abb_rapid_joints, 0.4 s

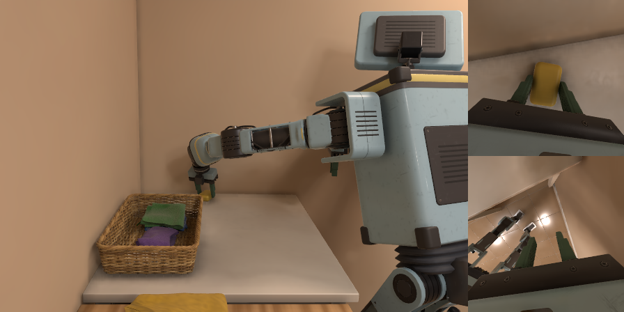R joints 122 14 -106 106 -83 75 29, 407 -11 950, 0 -1 -100, 87 -49 0, 40. L joints 94 43 -88 43 -74 59 -50, 649 441 825, 26 -25 -93, -68 -73 1, 52. Torso joints 448. Base. Camera -802 929 1337, 90 -38 -22, -38 -92 3
T_ROB_R: MoveAbsJ [122.3,14.3,-105.9,106.3,-83.5,75.0,28.8], vmax, fine, tool0;
T_ROB_R: g_MoveTo 40.0;
T_ROB_L: MoveAbsJ [93.9,43.5,-87.5,42.8,-74.4,59.5,-50.4], vmax, fine, tool0;
T_ROB_L: g_MoveTo 51.6;
Set_torso [447.6];
Set_base [0.0,0.0,0.0];

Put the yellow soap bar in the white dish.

T_ROB_R: MoveAbsJ [122.3,14.3,-105.9,106.4,-83.5,74.9,28.9], vmax, fine, tool0;
T_ROB_L: MoveAbsJ [98.5,48.4,-88.6,52.2,-77.4,61.3,-42.2], vmax, fine, tool0;
T_ROB_L: g_MoveTo 39.1;
Set_base [-0.1,0.0,0.0];
